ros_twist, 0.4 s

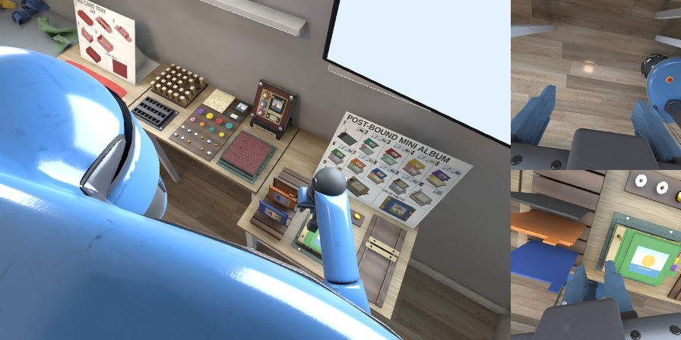R 398 39 189, 4 8 -100, 46 -88 -5, 23. L 258 698 200, 0 0 -100, 0 -100 0, 94. Base. Camera 85 35 938, 40 25 -88, 54 -84 0

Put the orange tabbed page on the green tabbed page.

right_twist: {linear: {x: 0.013, y: 0.053, z: 0.059}, angular: {x: 0.09, y: -0.10, z: 0.68}}
right_gripper: {position: 0.023}
left_twist: {linear: {x: 0.000, y: 0.000, z: 0.000}, angular: {x: 0.00, y: 0.00, z: 0.00}}
left_gripper: {position: 0.094}
cmd_vel: {linear: {x: 0.000, y: 0.000}, angular: {z: 0.000}}
